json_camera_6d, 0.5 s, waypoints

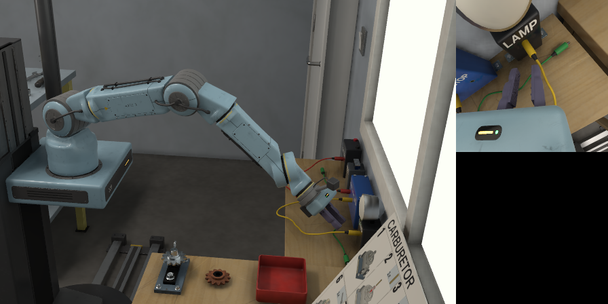R 282 185 1380, 68 72 -12, -52 36 -78, 21. Base. Camera 799, 2 -91 -42
{"arm": {"position": [0.282, 0.185, 1.380], "rotation": [0.517, -0.594, -0.616, -0.515, 0.358, -0.779], "gripper": 0.021}, "base": [0.000, 0.000, 0.000]}

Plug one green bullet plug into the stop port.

{"arm": {"position": [0.269, 0.186, 1.406], "rotation": [0.379, -0.498, -0.780, -0.799, 0.248, -0.547], "gripper": 0.018}, "base": [0.000, 0.000, 0.000]}
